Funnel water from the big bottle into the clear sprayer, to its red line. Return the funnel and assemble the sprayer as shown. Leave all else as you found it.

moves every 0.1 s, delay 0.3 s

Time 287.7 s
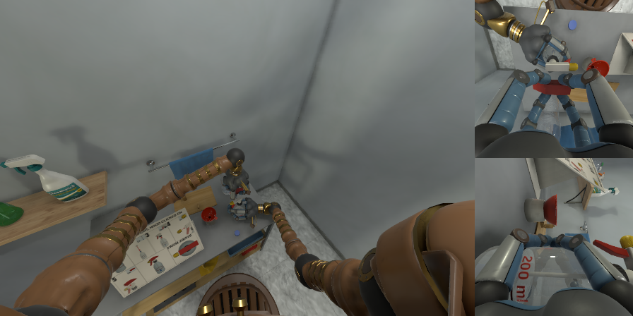C547 R488739362400506504499431572004t500482674i505496673m495505673r481502671e567678271 L499698367501600500476500403031t500526677i524503677m498475677r475497677e411642311

Lt498487493
Lt498487493
Lt498487493
Lt498487493
Lt498487493
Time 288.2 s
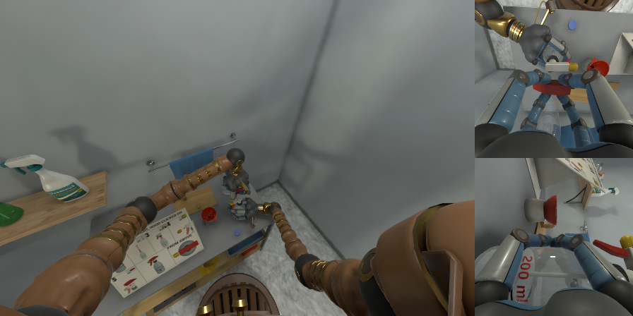C547 R488739362400506504499431572004t500482674i505496673m495505673r481502671e567678271 L499698367501600500476500403031t500526677i524503677m498475677r475497677e411642311

Lt498487493
Lt498487493
Lt498487493
Lt498487493
Lt498487493
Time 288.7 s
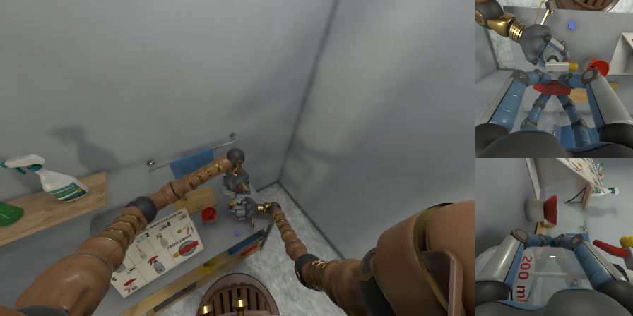C547 R488739362400506504499431572004t500482674i505496673m495505673r481502671e567678271 L499698367501600500476500403031t500526677i524503677m498475677r475497677e411642311

Lt498487493
Lt498487493
Lt498487493
Lt498487493
Lt498487493
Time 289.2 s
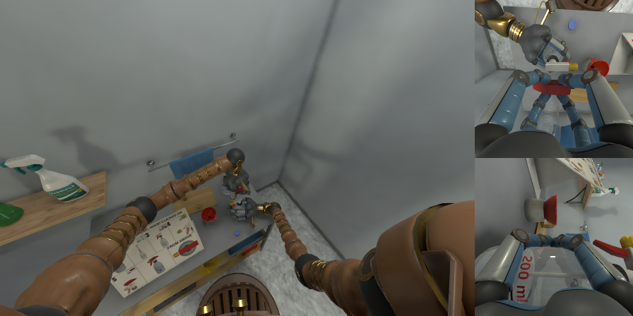C547 R488739362400506504499431572004t500482674i505496673m495505673r481502671e567678271 L499698367501600500476500403031t500526677i524503677m498475677r475497677e411642311

Lt498487493
Lt498487493
Lt498487493
Lt498487493
Lt498487493
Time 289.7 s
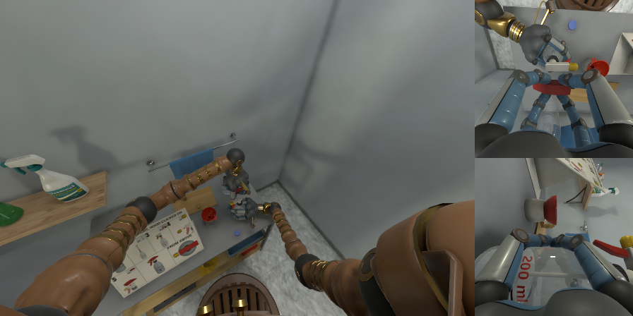C547 R488739362400506504499431572004t500482674i505496673m495505673r481502671e567678271 L499698367501600500476500403031t500526677i524503677m498475677r475497677e411642311

Lt498487493
Lt498487493
Lt498487493
Lt498487493
Lt498487493
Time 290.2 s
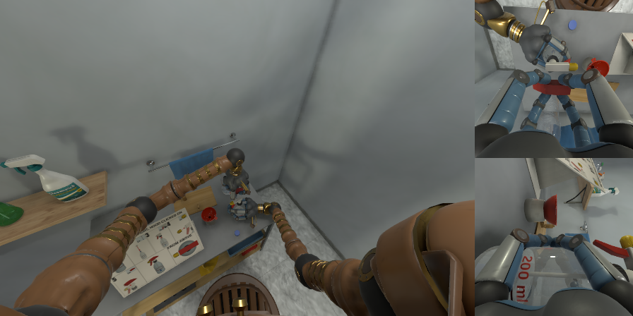C547 R488739362400506504499431572004t500482674i505496673m495505673r481502671e567678271 L499698367501600500476500403031t500526677i524503677m498475677r475497677e411642311

Lt498487493
Lt498487493
Lt498487493
Lt498487493
Lt498487493
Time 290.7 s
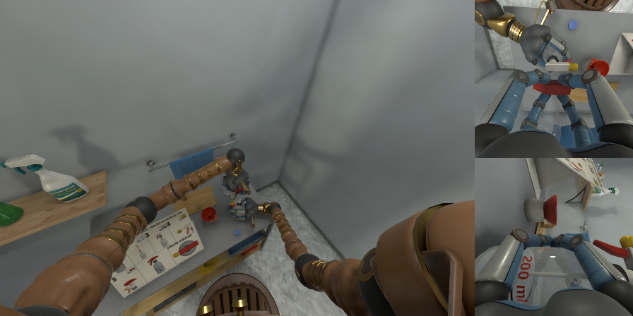C547 R488739362400506504499431572004t500482674i505496673m495505673r481502671e567678271 L499698367501600500476500403031t500526677i524503677m498475677r475497677e411642311

Lt498487493
Lt498487493
Lt498487493
Lt498487493
Lt498487493
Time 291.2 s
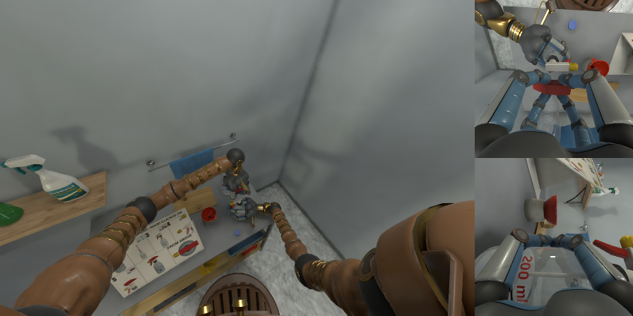C547 R488739362400506504499431572004t500482674i505496673m495505673r481502671e567678271 L499698367501600500476500403031t500526677i524503677m498475677r475497677e411642311

Lt498487493
Lt498487493
Lt498487493
Lt498487493
Lt498487493
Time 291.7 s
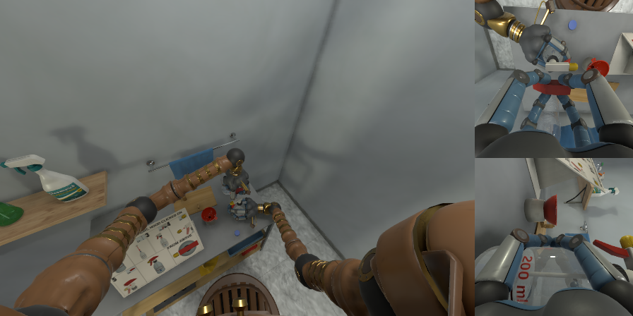C547 R488739362400506504499431572004t500482674i505496673m495505673r481502671e567678271 L499698367501600500476500403031t500526677i524503677m498475677r475497677e411642311

Lt498487493
Lt498487493
Lt498487493
Lt498487493
Lt498487493
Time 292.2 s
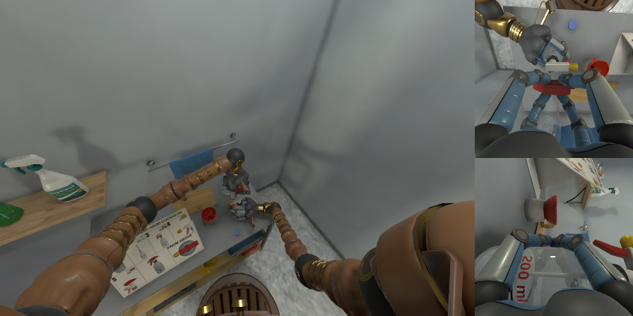C547 R488739362400506504499431572004t500482674i505496673m495505673r481502671e567678271 L499698367501600500476500403031t500526677i524503677m498475677r475497677e411642311

Lt498487493
Lt498487493
Lt498487493
Lt498487493
Lt498487493
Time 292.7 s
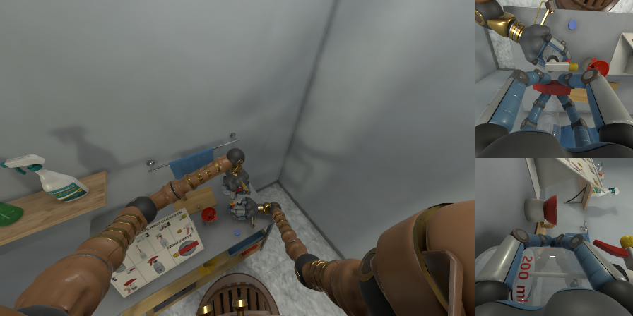C547 R488739362400506504499431572004t500482674i505496673m495505673r481502671e567678271 L499698367501600500476500403031t500526677i524503677m498475677r475497677e411642311

Lt498487493
Lt498487493
Lt498487493
Lt498487493
Lt498487493
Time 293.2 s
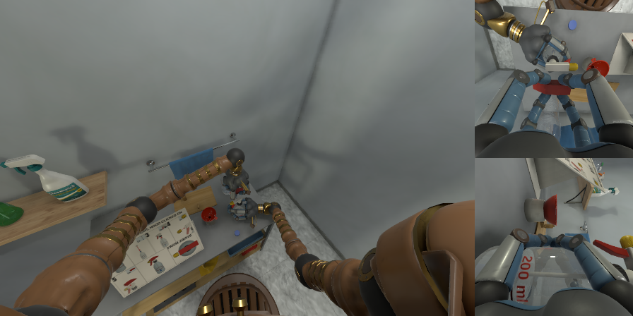C547 R488739362400506504499431572004t500482674i505496673m495505673r481502671e567678271 L499698367501600500476500403031t500526677i524503677m498475677r475497677e411642311

Lt498487493
Lt498487493
Lt498487493
Lt498487493
Lt498487493
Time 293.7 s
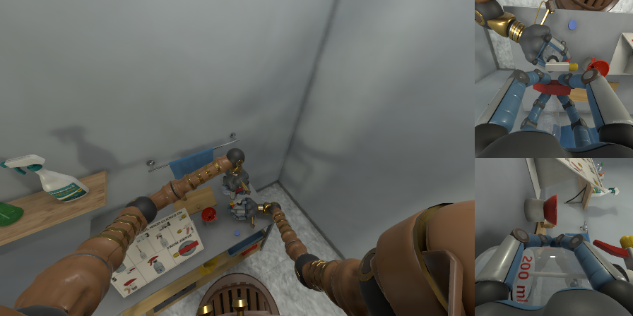C547 R488739362400506504499431572004t500482674i505496673m495505673r481502671e567678271 L499698367501600500476500403031t500526677i524503677m498475677r475497677e411642311

Lt498487493
Lt498487493
Lt498487493
Lt498487493
Lt498487493
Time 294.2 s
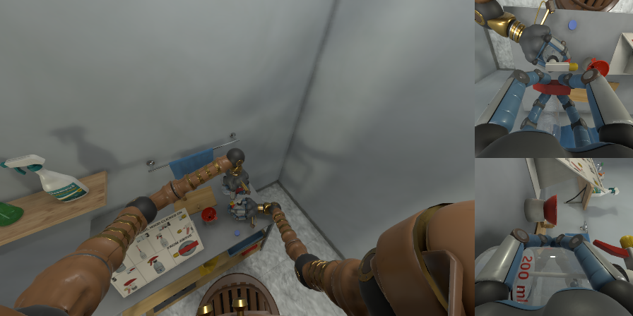C547 R488739362400506504499431572004t500482674i505496673m495505673r481502671e567678271 L499698367501600500476500403031t500526677i524503677m498475677r475497677e411642311

Lt498487493
Lt498487493
Lt498487493
Lt498487493
Lt498487493
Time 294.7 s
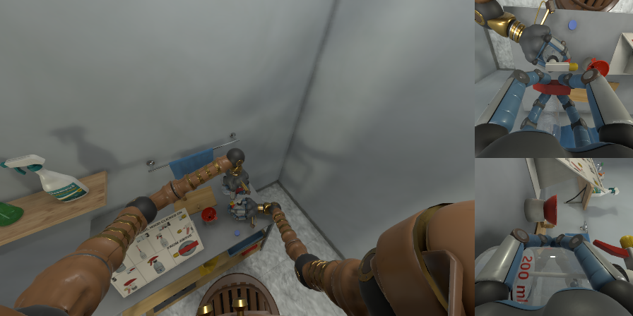C547 R488739362400506504499431572004t500482674i505496673m495505673r481502671e567678271 L499698367501600500476500403031t500526677i524503677m498475677r475497677e411642311

Lt498487493
Lt498487493
Lt498487493
Lt498487493
Lt498487493
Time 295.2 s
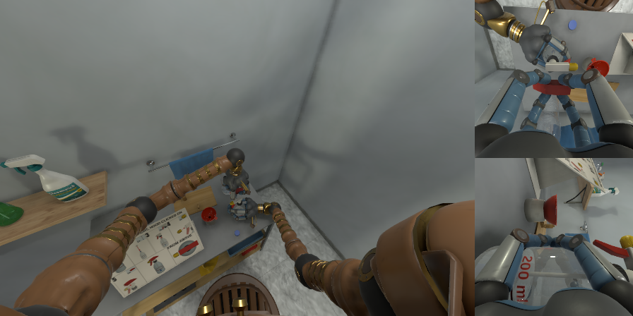C547 R488739362400506504499431572004t500482674i505496673m495505673r481502671e567678271 L499698367501600500476500403031t500526677i524503677m498475677r475497677e411642311

Lt498487493
Lt498487493
Lt498487493
Lt498487493
L501500497501500500500t498487493
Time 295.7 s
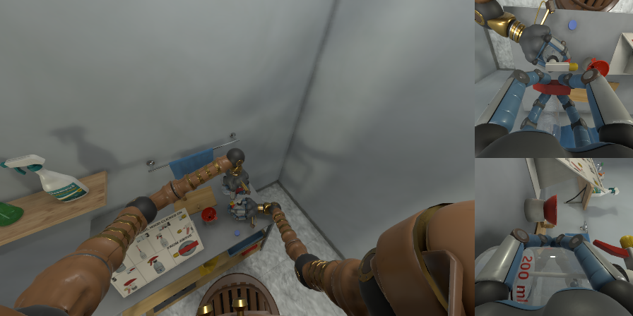C547 R488739362400506504499431572004t500482674i505496673m495505673r481502671e567678271 L499698367501600500476500403031t500526677i524503677m498475677r475497677e411642311

L502501496t498487493
L502502495501499500500t498487493
L503502494501499501500t498487493
L503502494t498487493
L503502495501499500500t498487493
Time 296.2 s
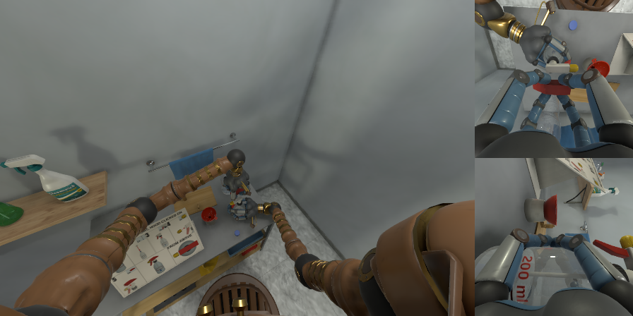C547 R488739362400506504499431572004t500482674i505496673m495505673r481502671e567678271 L499698366501600501476501403031t500526677i524503677m498475677r475497677e411643311

L502502496t498487493
L502502495501499500500t498487493
L502502495t498487493
L503502495501500500500t498487493
L503502495501500501500t498487493
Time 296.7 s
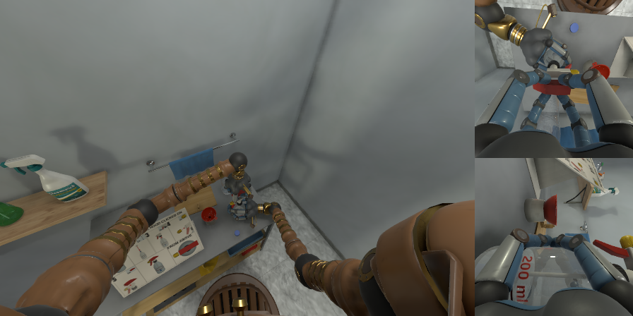C547 R488739362400506504499431572004t500482674i505496673m495505673r481502671e567678272 L501699364500600502478502403031t500526677i524503677m498475677r475497677e412644310

L502502494501499501500t498487493
L502503495501499500500t498487493
L502503496t498487493
L501504497501500500500t498487493
L500505498t498487493
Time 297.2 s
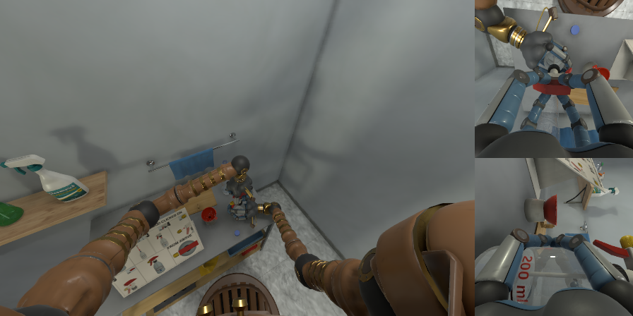C547 R488739362400506504499431572004t500482674i505496673m495505673r481502671e567678272 L503701362499600504479504402031t500526677i524503677m498475677r475497677e413646309

L499505498t498487493
L499504499t498487493
L499504499t498487493
L500505499t498487493
L500505499t498487493
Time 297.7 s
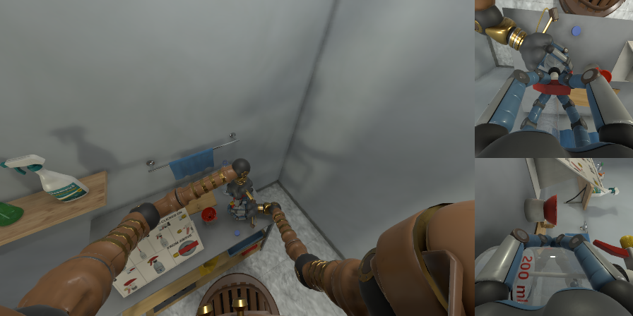C547 R488739362400506504499431572004t500482674i505496673m495505673r481502671e567678272 L503704361499600505479504402031t500526677i524503677m498475677r475497677e414647308

L500505498t498487493
L499504498t498487493
Lt498487493
Lt498487493
Lt498487493
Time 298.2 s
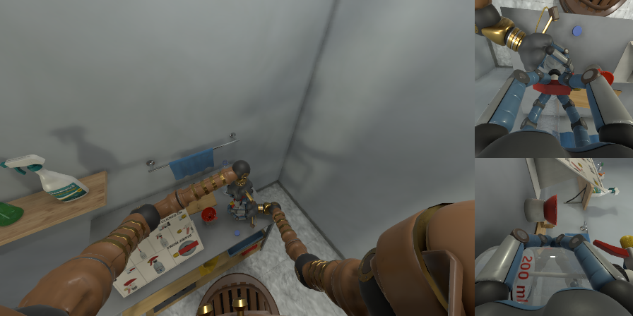C547 R488739362400506504499431572004t500482674i505496673m495505673r481502671e567678272 L503707361499600505479504402031t500526677i524503677m498475677r474497677e414648307

Lt498487493
Lt498487493
Lt498487493
Lt498487493
Lt498487493
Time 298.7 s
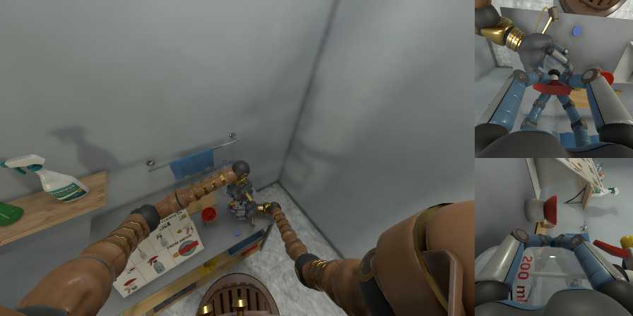C547 R488739362400506504499431572004t500482674i505496673m495505673r481502671e567678272 L503707361499600505479504402031t500526677i524503677m498475677r474497677e414648306

Lt498487493
Lt498487493
Lt498487493
Lt498487493
Lt498487493
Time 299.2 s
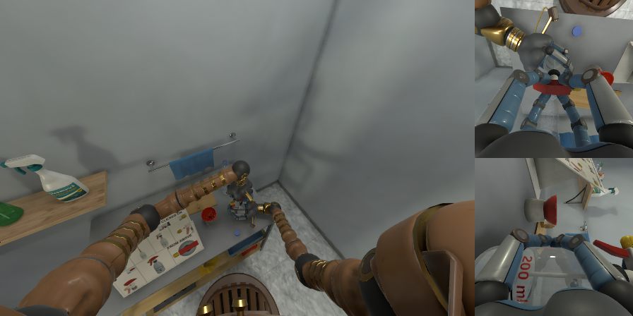C547 R488739362400506504499431572004t500482674i505496673m495505673r481502671e567678272 L503707361499600505479504402031t500526677i524503677m498475677r474497677e414648306

L499501499t498487493
L499503499t498487493
L500506499t498487493e500498501
L500507499t498487493m514518490
L499509500t498487493
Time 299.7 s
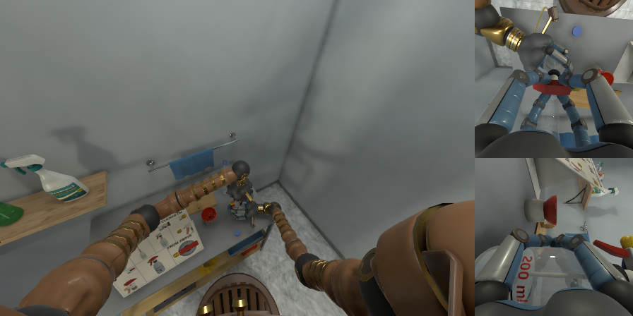C547 R488739362400506504499431572004t500482674i505496673m495505673r481502671e567678272 L503707361499600505479504402031t500526677i524503677m498475677r474497677e414648306

L499510500t500489494i483497491m503518490r517503491
L499511500
hold
L500509500
L500506500
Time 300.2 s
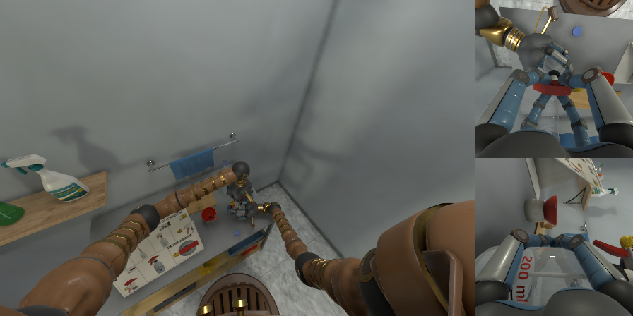C547 R488740362400506504499431572004t500482674i505496673m495505673r481502671e568678274 L503709362499600505479504402030t500526676i523504676m496476676r475496676e414648307

L499503500
L499500499
L499498499
L500497499
L500496499
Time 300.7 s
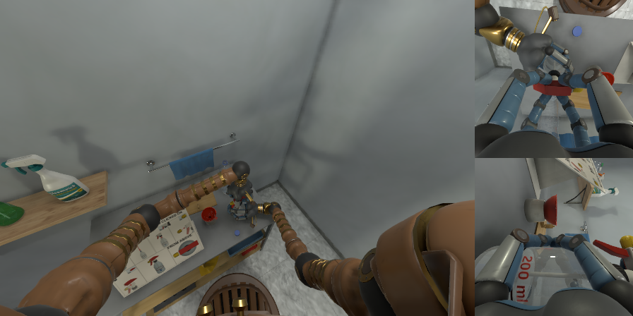C547 R488740362400506504499431572004t500482674i505496673m495505673r481502671e568678273 L503709361499600504479504402030t500526676i523504675m496476676r475496676e414648307

hold
hold
hold
hold
hold
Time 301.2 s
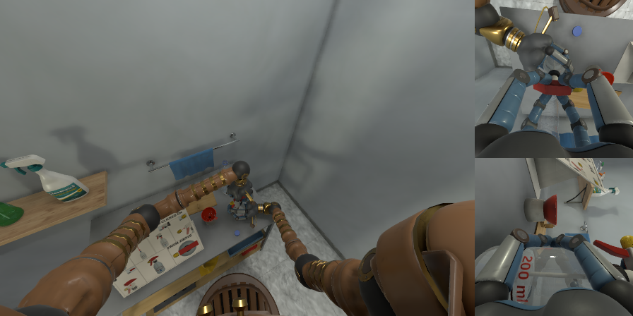C547 R488739362400507504499431572004t500482674i505496673m495505673r481502671e567678271 L503708361499600504479504402031t500526676i523504676m496476676r475496676e414648307

hold
hold
hold
hold
hold
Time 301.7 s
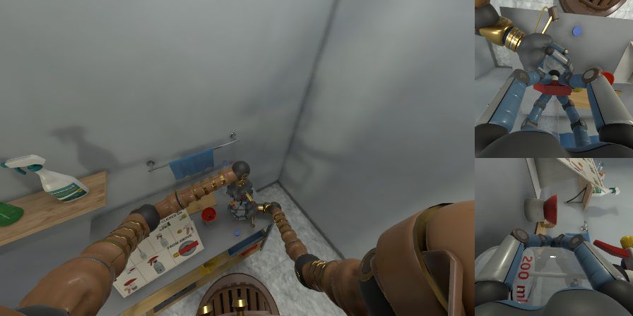C547 R488740362400507504498431572004t500482674i505496673m495505673r481502671e567678271 L503708361499600505479504402031t500526676i523504676m496476676r475496676e414648307

hold
hold
hold
hold
hold
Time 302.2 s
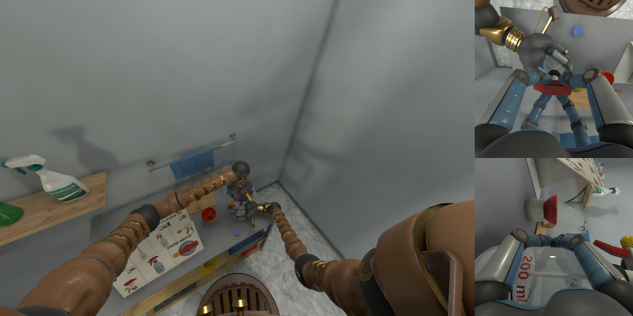C547 R488740362400507504498431572004t500482674i505496673m495505673r481502671e567678271 L503708361499600505479504402031t500526676i523504676m496476676r475496676e414648307

hold
hold
hold
hold
hold
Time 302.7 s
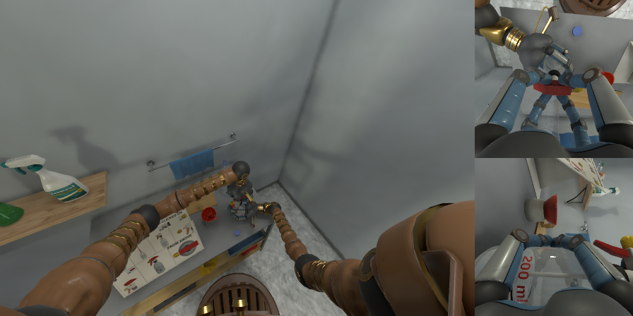C547 R488740362400507504498431572004t500482674i505496673m495505673r481502671e567678271 L503708361499600505479504402031t500526676i523504676m496476676r475496676e414648307

hold
hold
hold
hold
hold
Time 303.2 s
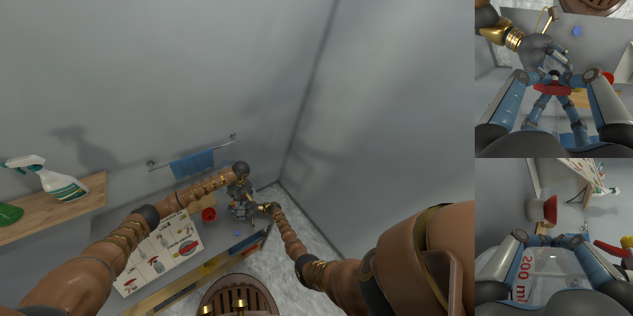C547 R488740362400507504498431572004t500482674i505496673m495505673r481502671e567678271 L503708361499600505479504402031t500526676i523504676m496476676r475496676e414648307

hold
hold
hold
L499499499
Ri483504488m504482488r510498495 L499500499t500491497i488497494m503513494r513503494
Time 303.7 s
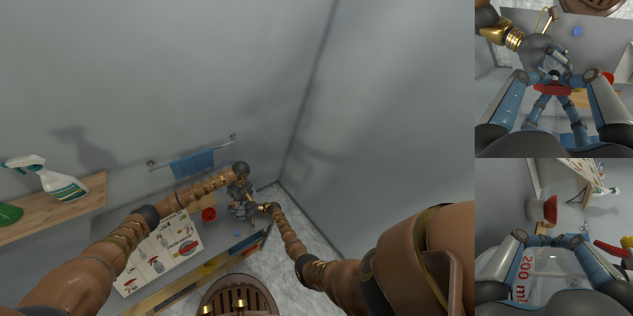C547 R488740362400507504498431572004t500482674i505496673m495505673r481502671e567678271 L503708361499600505479504402031t500526676i523504676m496476676r475496676e414648307

Rt500494502i503504499m504502499r494498502 Lt500497499i496499498m501505498r504501498
Rt500467506i544504508m504543508r464498508 Lt500501500i501500500m500499500r499500500
Rt500444505i567504506m504567506r449498508 Li501500500r499500500
Rt500452503i559502505m502559505r446499504 Lt500502500i502499500m500498500r499501500
Rt500469499i541501499m501541499r467500500 Lt500502500i502499500m501498500r498501500
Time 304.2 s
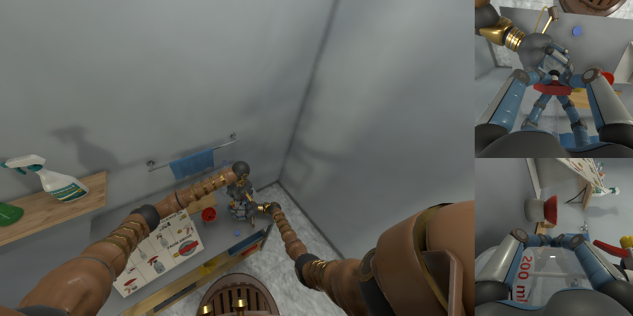C547 R488740362400507504498431572006t500481674i506496673m495506674r480502672e567678272 L503708361499600504479504402031t500526677i523505676m496475677r474496677e414648306

Rt500488499i519500498m501519498r485500499 Lt500507500i508498501m501492500r494502500
Lt500512501i514496502m503489501r489503501
Li516495502m503490501r490503501
Lt500505501m503493501
Li504499501r497502501
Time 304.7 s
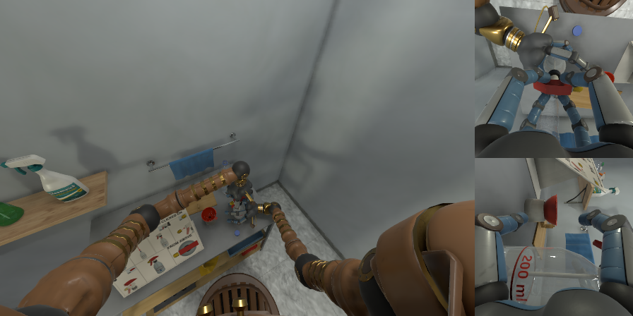C547 R488740362400507504498431572138t500421679i578500679m500578680r420500679e567678272 L503708361499600505479504402043t500532677i529504677m496470677r469497677e414648307

Li499500501m501498501
L500498498t500500501
L500492498
L500485499
L500478501
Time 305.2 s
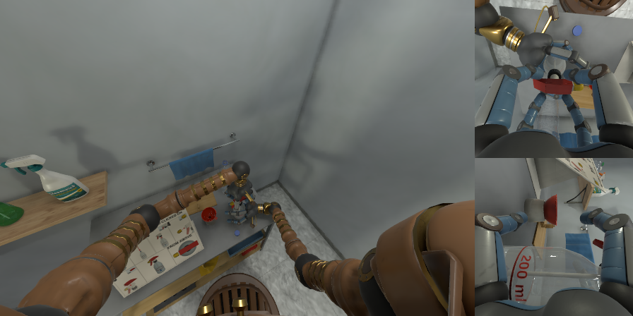C547 R488740362400507504498431572140t500420679i580500679m500580679r420500679e567678272 L503708361499600505479505402060t500540678i541500679m500460679r460500679e414648306

L500472503e500488513
L501469510e502483518
L503468515e506481519
L503469518e506477522
L503472518e501469526
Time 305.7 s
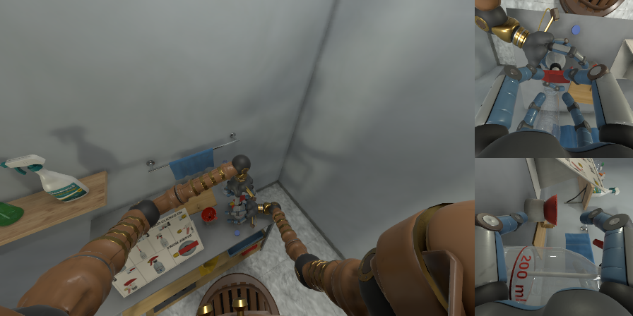C547 R488740362400507504498431572140t500420679i580500679m500580679r420500679e567678272 L503697363499600505479505402060t500540679i540500679m500460679r460500679e414645310

L503476515e500471522
L501480512e500476517
R503498498 L500489506e500486510
R508497498
R513496498
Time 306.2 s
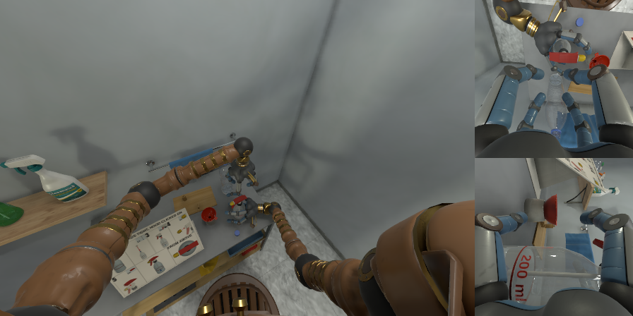C547 R488740362400507504498431572140t500420679i580500679m500580679r420500679e567678271 L505683371499600505479504402060t500540679i540500679m500460679r460500679e415632321

R518495498
R523493498
R527492498 L500499499
R531492497
R534491497
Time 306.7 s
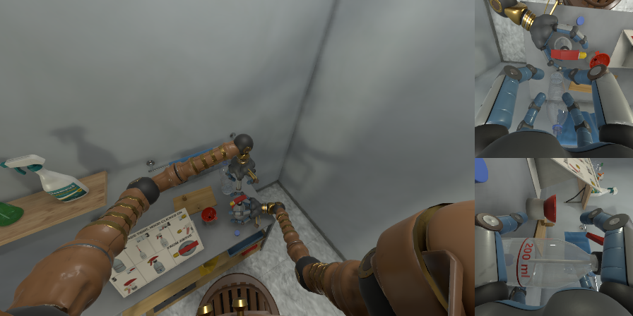C547 R494738362400507504498431572140t500420679i580500679m500580679r420500679e567678270 L505681373499600505479504402060t500540679i540500679m500460679r460500679e415628324

R535489497
R534487497
R531486497
R529486498
R525488498500499501500
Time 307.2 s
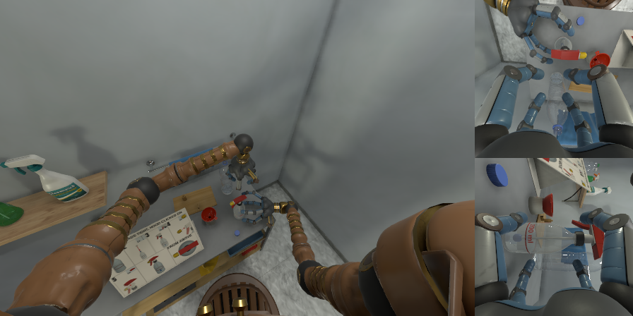C547 R513733361400507505499431572140t500420679i580500679m500580679r420500679e568679266 L506680373499600505479504402060t500540679i540500679m500460679r460500679e415628324

R520489498
R510493498
hold
hold
hold
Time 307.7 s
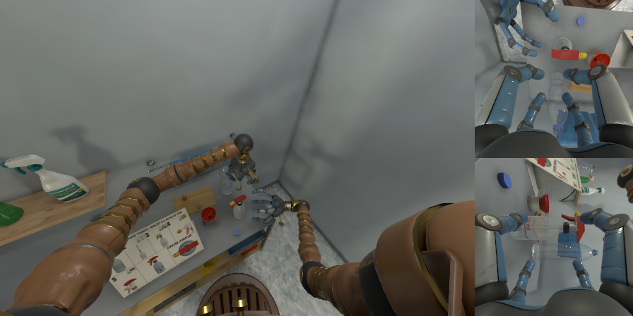C547 R527727360400506505499431573140t500420679i580500679m500580679r420500679e571679266 L505681373499600505479504402060t500540679i540500679m500460679r460500679e415628324

hold
hold
R499499499
hold
hold
